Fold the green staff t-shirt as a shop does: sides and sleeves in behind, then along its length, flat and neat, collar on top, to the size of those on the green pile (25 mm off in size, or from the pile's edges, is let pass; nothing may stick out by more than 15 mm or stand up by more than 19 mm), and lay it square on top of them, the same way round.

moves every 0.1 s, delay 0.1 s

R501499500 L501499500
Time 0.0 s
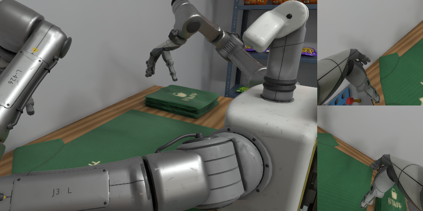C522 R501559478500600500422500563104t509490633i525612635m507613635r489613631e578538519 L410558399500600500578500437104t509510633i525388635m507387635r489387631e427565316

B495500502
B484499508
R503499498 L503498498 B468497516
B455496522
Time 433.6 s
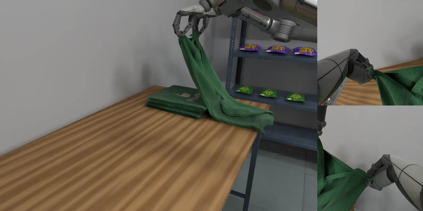C522 R551530589478597514418474550000t517544634i525561636m506560636r489553631e664525581 L525525544474596503596526490000t518454633i525441635m507441635r489446632e586486451

R513499491t501509497 L513499490t500494498i499504499e499493493 B515499500
R513499490t501510497 L514498490t500493497i499505498e499495493 B516500500
R513499490t501509497 L513499489t500493498i499504498r500501500e498497493 B516500500
R514499490t501509497 L513500489t501491497i499505498m499503499e499496493 B516500500
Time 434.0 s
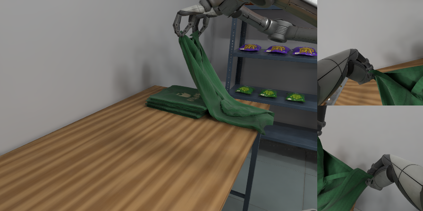C522 R551530589478597514418474550000t517544634i525561636m506560636r489553631e662526587 L525526544474596503596527490000t518455633i525442635m507442635r489446632e580482450

R514498489t501511497i498493498m500495498 L514499489t501489496i499506498m499504498 B517499500
R515498489t501513496i498492497 L515498489t501492497i499506498m500504499 B517499500
R515499490t501515494i498490496m500494497 L516498490t501490496m500504498 B518499500
R515500490t502517494i498489496m500493497 L515499489t501488495i498508497 B518500500
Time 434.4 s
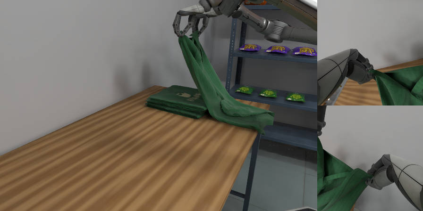C522 R551529589478597514418474550000t517544634i525561636m506560636r489553631e660527593 L525526544474596503596526490000t518454634i525442635m507442635r489447632e574479449

R515499489t502518492i498488495m500492496e509499505 L515499489t501485495m500505498 B518500500
R515498488t502519492i498487495 L515500489t501484493i498509496 B518499500
R516497488t502519492 L516499488t501486495i498508497 B518499500
R516498490t502519492 L516499489t501488495m499505498 B518500500
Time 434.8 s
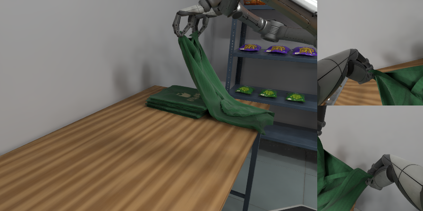C522 R551529589478597514418474550000t518545634i525561636m507560636r489553631e658527600 L525526544474596503596526490000t518454633i525442635m507442635r489447632e567477449

R515499489t502519492 L515499489t501486495i498509497e501494494 B518500500
R514499488t502519492 L514499489t501484493i499510496m499506497 B518499500
R514499489t502519492 L515499489t502483493 B518499500
R515499491t502516494i498489496m499493497 L515499490t501488495i499507497m500504498 B517499500
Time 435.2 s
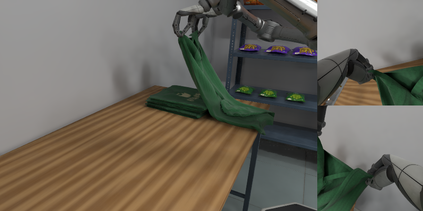C522 R550529589478597514418474550000t518545634i525561636m507560636r489553631e655527605 L524526544474596503596526490000t518454633i525442635m506442635r489447632e561474449

R515499490t502518493i498488496 L514498490t500494498i499504499m501502499 B517500500
R515499489t502519492i498487495m499492496 L514499489t500494498 B517500500
R514498489t502517493i498488495 L514499489t500493498 B516500500
R512499490t502519492i498488495 L513500490t500493498 B516499500
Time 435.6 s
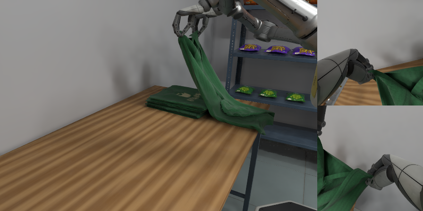C522 R551530589478597514418474550000t518544634i525561636m506560636r489553631e651527611 L524526544474596503596526490000t518454634i525442635m507442635r489447632e555472450

R513499491t502517494i499489496m500493497 L514499490t500493498 B515499500
R513499491t501511497i499493498m500495498 L513499491t500493498m499503499e502495497 B515499500
R512499491t501508497i499494498 L512499491t500493497r500501500 B514500500
R512498491t501509497 L512498491t501492497i498506498m500504499 B514500500
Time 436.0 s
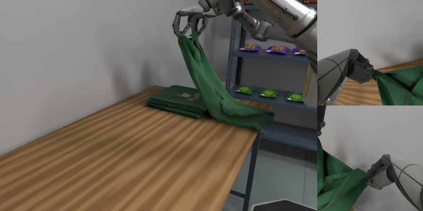C522 R550530589478597514418474550000t517544634i525561636m507560636r489553631e649527615 L524526545474596503596526490000t518454634i525442636m506442635r489447632e551470451

R511499491t501509497i499493498r500499500 L510499491t501493497i498505498 B513500500
R510498492t501510497 L510499492t501492497 B512500500
R509499493t501510497 L510499493t501492497 B511500500
R509498493t501510497 L510499493t501492497 B510499500
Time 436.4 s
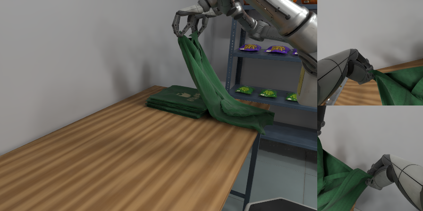C522 R550530589478597513418474550000t517544634i525561636m507559636r489553631e646527619 L524526544474597503596526490000t518455634i524442635m507443635r489448632e546468452

R509498493t501510497 L508499494t501492497 B510499500
R508499494t501510497 L508499494t501492498 B509500500
R506500495t501510497 L507499495t501492498 B508500500
R505499495t501510497 L505499494t501492498 B507500500
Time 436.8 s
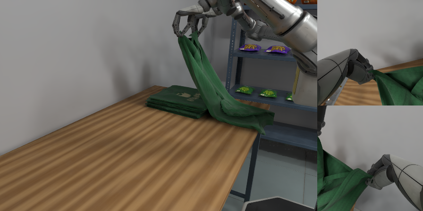C522 R550530589478597513418474550000t517544635i525561636m507560636r489553631e643527621 L524526545474597503596526490000t518455634i524442635m507443636r489448632e543467453

R506498495t501510497 L505499495t501492497 B506500500
R505498496t501510497 L505499496t501492497 B505500500
R504499496t501510497 L504499496t501492497 B504500500
R503499497t501510497 L503499497t501492497
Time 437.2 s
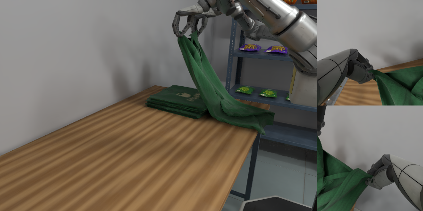C522 R550530589478597513418474550000t517544635i525561636m507560636r489553631e642527623 L524526545474597503596526490000t518455634i524442635m507443636r489448632e541467454

Rt501510497 L502499498t501492497 B501500500
Rt501510496i499492497 Lt501492497
Rt501510496 Lt501492497
Rt501510497m500494498 Lt501492497
Rt501510497 Lt501492497
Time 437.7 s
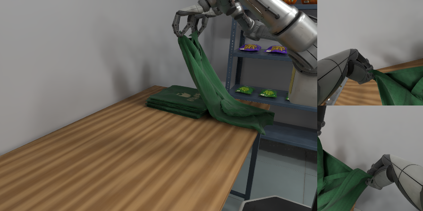C522 R550530589478597513417474550000t517543634i526560636m507559636r489553631e641527623 L524526545474597503596526490000t518455634i524442635m507443636r489448632e541467454

Rt501511497 Lt501492497
Rt501511496 Lt501492497
Rt501511496 Lt501491497
Rt501511496 Lt501491497
Rt501511497 Lt501491497
Rt501511497 Lt501491497
Rt501511497 Lt501491497
Rt501511496r500499500 Lt501491497
Rt501511496 Lt501492497
Rt501511496 Lt501492497
Rt501511497 Lt501491497
R499499499t501511497 L499500499t501491497
R497500500500500499500t501511497 L496502500500501499500t501491497
R493502502499500498500t501511496m499494497 L492504502500501498500t501491497
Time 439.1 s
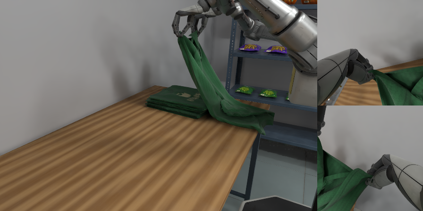C522 R550530589478597513417475550000t517544635i526560636m507559637r489552631e641527623 L524526545474597503596526489000t518455634i524442635m507443636r489448632e541467454

R490504504498500497500t501511496 L488507503500502497500t501492497
R487505505498500497500t501511496 L484510504500503496500t501492497
R484507505498500497500t501511496 L482512505500503495500t501491497
R483509506498500496500t501511496 L480513505500503495500t501490497i499506498
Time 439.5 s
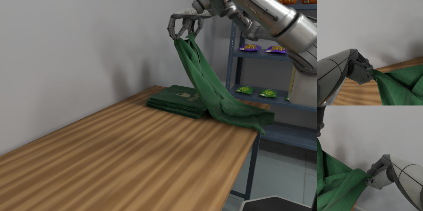C522 R545532592483598511416480551000t517544635i526560636m506559637r489552631e639527622 L518530547479598503597521486000t518455634i524442635m507443635r489448632e538470454

R483510507498500496500t501511496 L481514506500504495500t501488496m500504498
R483510506497499496500t501511497 L481514506499504495500t501486495i499508497
R484511506497500496500t501511497 L482514505499504495500t501485494i499509496m499505497
R485512506498500496500t501512496i498492497 L483515505500504495500t502483493i498510496e493513502
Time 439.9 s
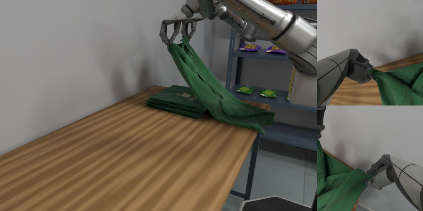C522 R538537595489599506415488551000t517543635i526560636m506559637r489552631e634529621 L510536550487599502597513481000t518454634i525442635m507443635r489448632e534476454

R485513506498500497500t501511496 L483516504500504495500t502481492i498511496m499506497
R485513506498500497500t501511496 L484516504500504496500t502481492
R485515506498500496500t501511496 L484517504499505496500t502481492m500506497
R485517505498500496500t501512496 L484518505499505496500t501484494i497509496
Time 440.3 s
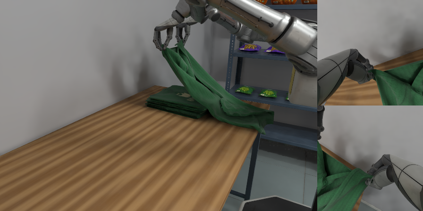C522 R531543598495600503414494552000t517543635i525560636m506559637r489552631e630531618 L503543552495600501597505475000t518454634i526443635m506443635r489448632e531481455

R484518505498500496500t501511497 L484519504499505495500t502482493
R485519506498500497500t501511497 L485519504499505496500t502481492i497510495
R486520505498500497500t501512496 L485519504499505496500t502482492
R487521505498500497500t501511496 L486519504500504496500t501485494i498509496m500506498
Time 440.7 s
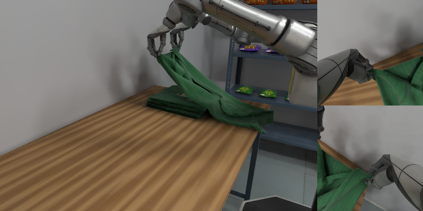C522 R525551600502600499414502551000t517543635i525560636m506559637r489552631e625533616 L497552555501600499595498468000t518453634i525442635m506442635r489448632e528488456

R487521504498500497500t501511496 L487520503499504496500t501483493i498510496m500506497
R488521504498500497500t501511496 L488521503499505496500t501485494e496516509
R489521503498500497500t501511497 L489520503499505496500t501491497i499506498m500504498
R491520503498500497500t501513496 L489521502499505497500t500492497
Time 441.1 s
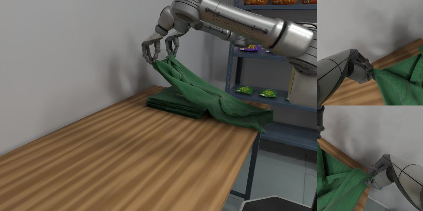C522 R519561602507600496414508551000t517543635i525560636m506559637r489552631e620537613 L491561557508600497592491461000t518453634i525442635m506442635r489448631e526495459

R491521503498500497500t501512497 L489521502499505497500t500493498i498505498m500503499
R491521503498500497500t501511496e489505492 L490522501499505497500t500493498
R491523503499500497500t501511496e488506491 L491522502499505497500t500493498
R492522503499500497500t501512495e488508490 L491523501499505497500t500493497
